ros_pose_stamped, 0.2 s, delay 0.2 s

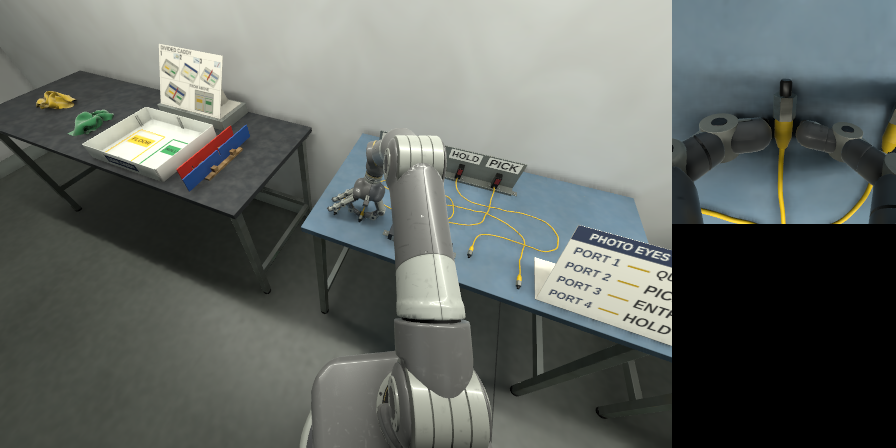R 729 -21 5, -6 16 -98, 39 91 13, 18, tips 0 -22 157, 30 122 160, 0 19 160, -30 122 159. Base. Camera 16 149 833, 63 -6 -77, -10 -100 0
pose: {position: {x: 0.7286, y: -0.0205, z: 0.0054}, orientation: {x: -0.196, y: -0.977, z: -0.074, w: 0.048}}
gripper: {position: 0.0178}
thumb: {thumb_x: 0.0000, thumb_y: -0.0217, thumb_z: 0.1569}
index: {index_x: 0.0303, index_y: 0.1215, index_z: 0.1598}
middle: {middle_x: 0.0000, middle_y: 0.0195, middle_z: 0.1603}
ring: {ring_x: -0.0303, ring_y: 0.1221, ring_z: 0.1593}
base: {forward: 0.0000, left: 0.0000, turn_left: 0.000}

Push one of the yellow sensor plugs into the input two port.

pose: {position: {x: 0.7285, y: -0.0193, z: 0.0031}, orientation: {x: -0.195, y: -0.977, z: -0.076, w: 0.049}}
gripper: {position: 0.0077}
thumb: {thumb_x: 0.0000, thumb_y: -0.0178, thumb_z: 0.1580}
index: {index_x: 0.0303, index_y: 0.1247, index_z: 0.1567}
middle: {middle_x: 0.0000, middle_y: 0.0120, middle_z: 0.1603}
ring: {ring_x: -0.0303, ring_y: 0.1253, ring_z: 0.1564}
base: {forward: 0.0002, left: 0.0000, turn_left: 0.000}
